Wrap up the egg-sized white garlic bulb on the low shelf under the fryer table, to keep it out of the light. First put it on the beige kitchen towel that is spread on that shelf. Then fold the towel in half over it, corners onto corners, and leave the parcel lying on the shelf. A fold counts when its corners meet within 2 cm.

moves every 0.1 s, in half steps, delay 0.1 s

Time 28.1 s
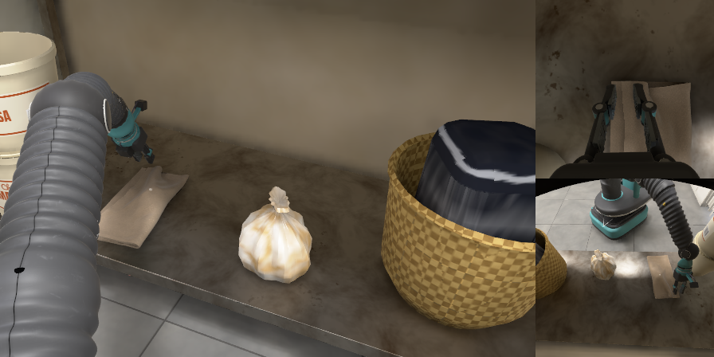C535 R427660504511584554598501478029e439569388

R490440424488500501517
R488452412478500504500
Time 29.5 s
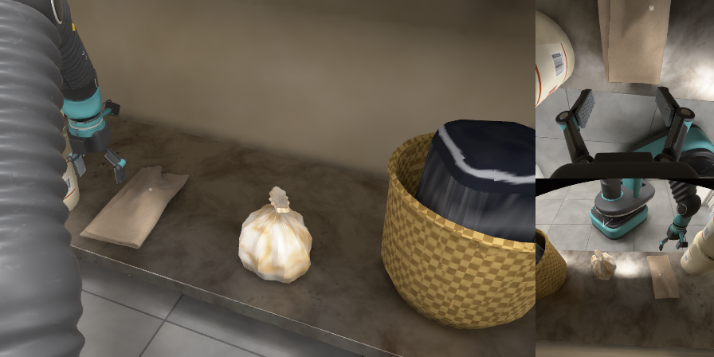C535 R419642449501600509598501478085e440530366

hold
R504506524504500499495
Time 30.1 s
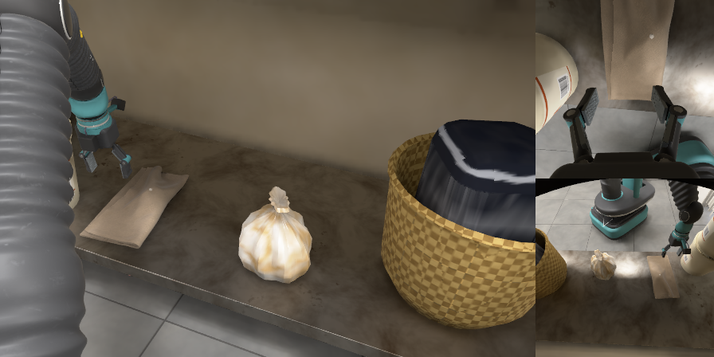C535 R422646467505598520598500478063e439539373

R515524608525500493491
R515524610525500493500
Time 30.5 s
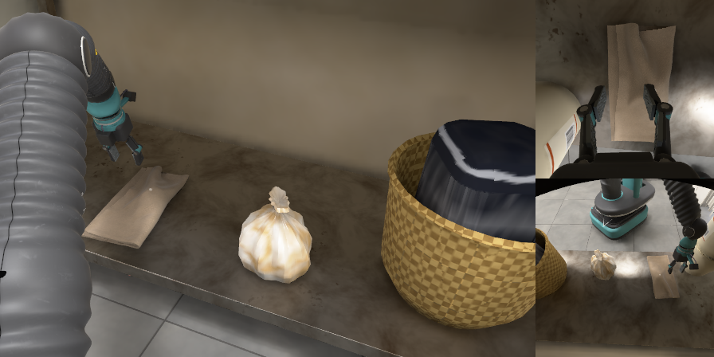C535 R425651487509594534598499478046e439555382

R513532602531500494500
R511542586524500496500
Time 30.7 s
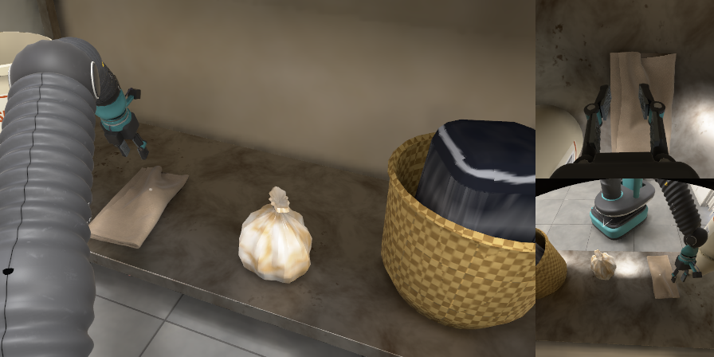C535 R426655501511588546598499478040e439564386

R510550566
R506550538
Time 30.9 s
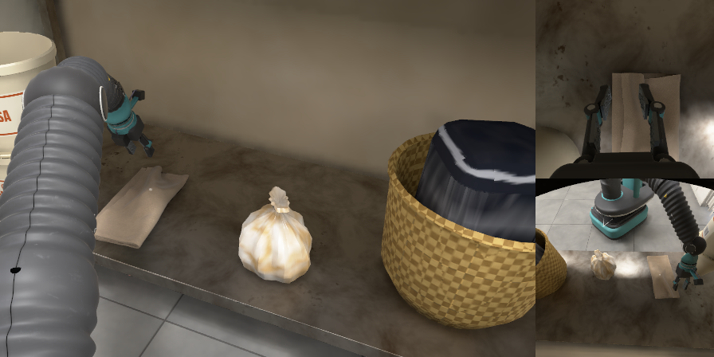C535 R427661507512587547598499478040e439575389

R502540516
R499522504
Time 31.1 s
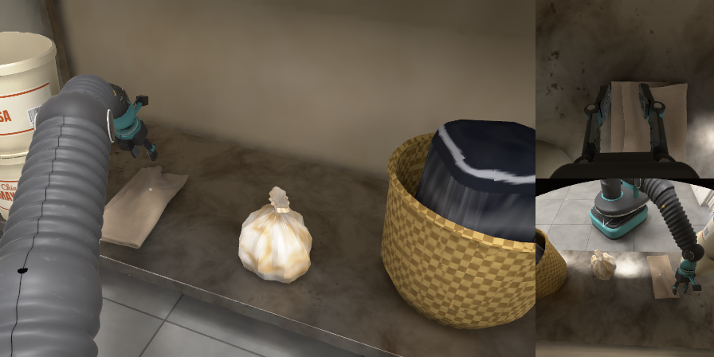C535 R428664508512587548598499478040e439581391

hold
hold
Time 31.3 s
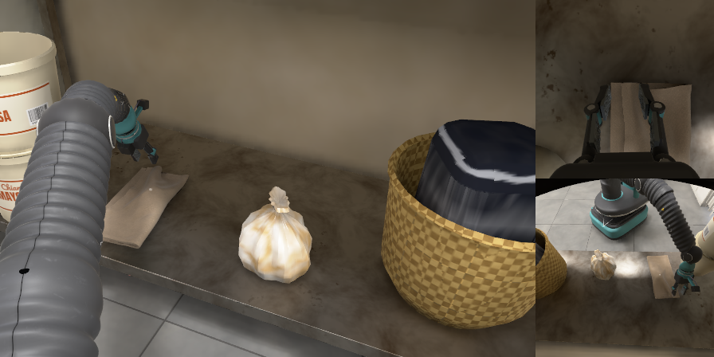C535 R427665508512587548598499478040e439582391

R500498500
hold
hold
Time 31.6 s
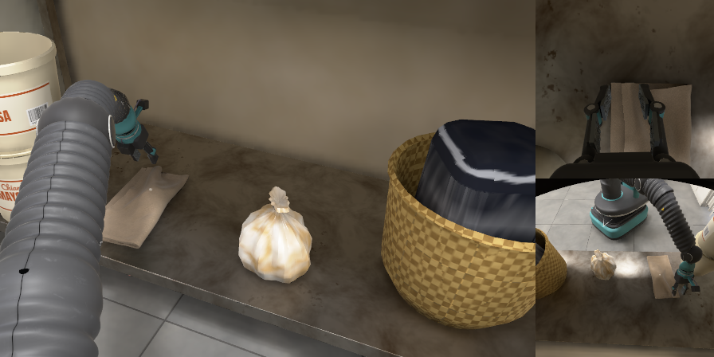C535 R427665508512587548598499478040e439582391

R500498500
hold
R500498500
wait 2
R500510500
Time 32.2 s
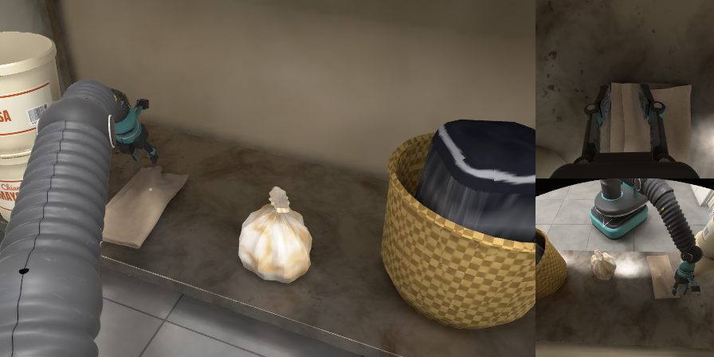C535 R428665508512587548598499478040e439582391

R500522500
R500530500
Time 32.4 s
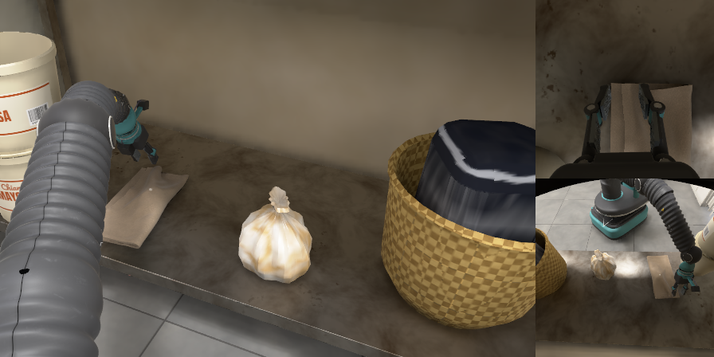C535 R428667508512587548598499478040e439584391

R498528501502500499500
R498524501
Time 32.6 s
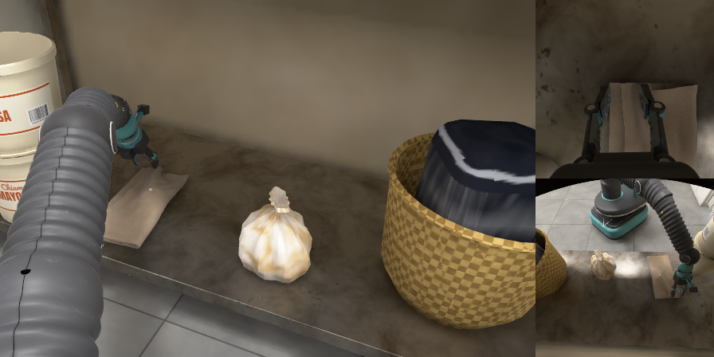C535 R427670508512587548598499478040e439586391

R499520498500500500492
R501514498
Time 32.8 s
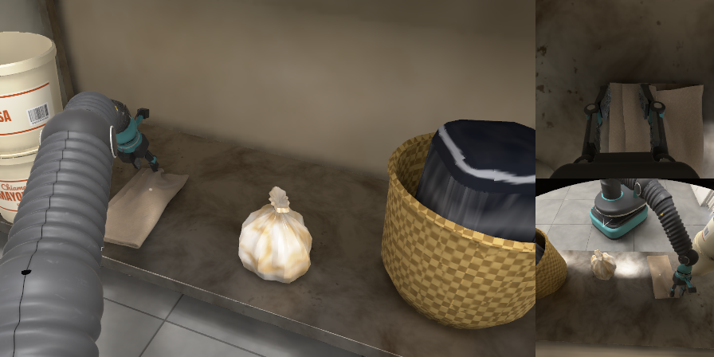C535 R427673508512587548598499478040e439588391

R502508499500500500484
R504502499
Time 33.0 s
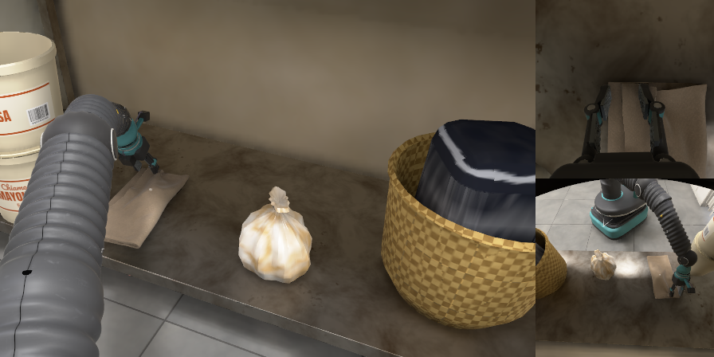C535 R427674508512587548598499478029e439588391

R508500498500500500486
R510498499
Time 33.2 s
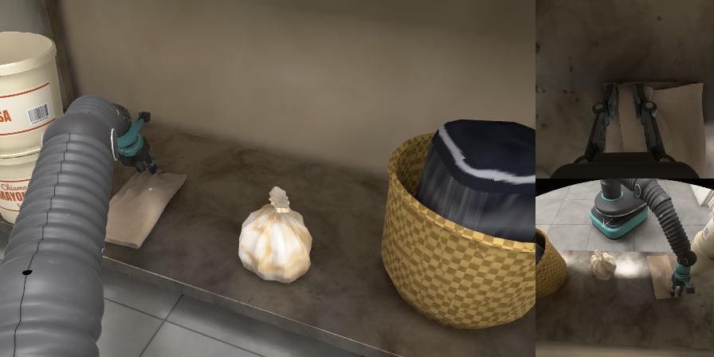C535 R428674507512587548598499478017e439587391

R510500499500500500492
R510500497500500500492
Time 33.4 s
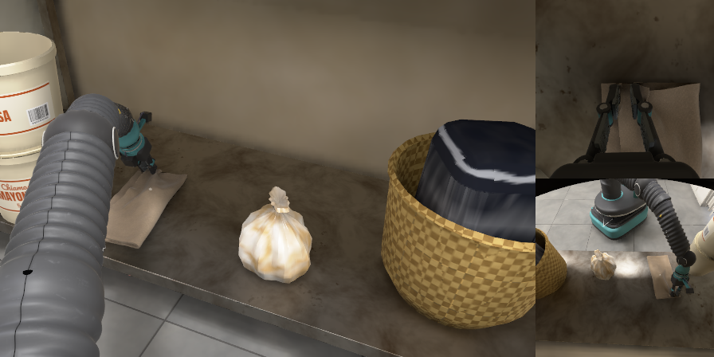C535 R429674507512587548598499478009e440587392

R510498497
R510500497
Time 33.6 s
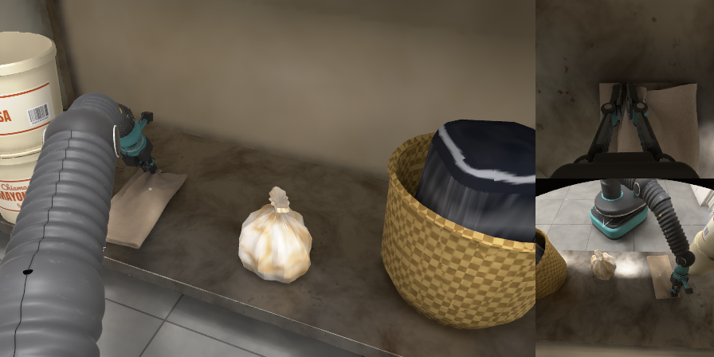C535 R430674507512587548598499478006e440586392

R510500497
R508498498
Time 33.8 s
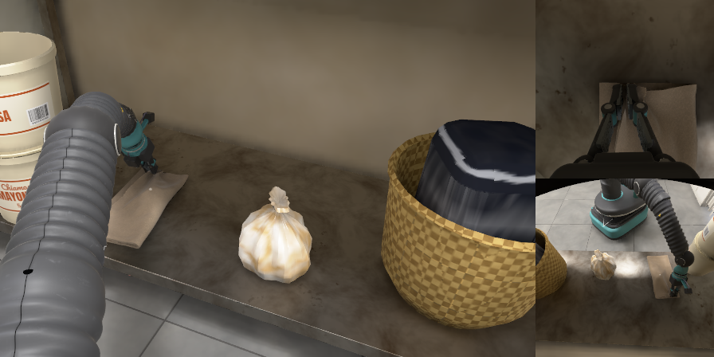C535 R431674507512587548598499478006e441585392

R502494499
R498488501
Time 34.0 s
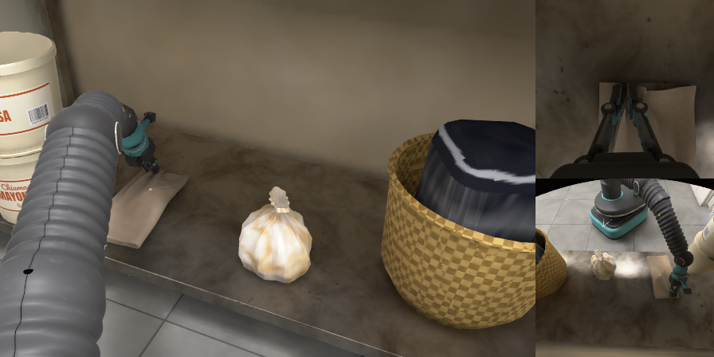C535 R431673507512587548598499478006e441585392

R494484502
R496488501
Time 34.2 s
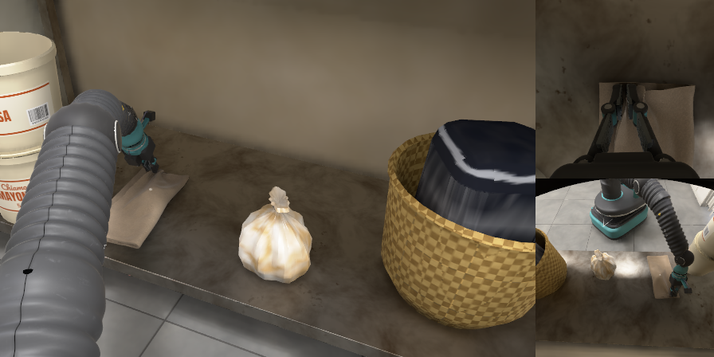C535 R431672507512587548598499478006e441584391

R498496501500500500495
hold
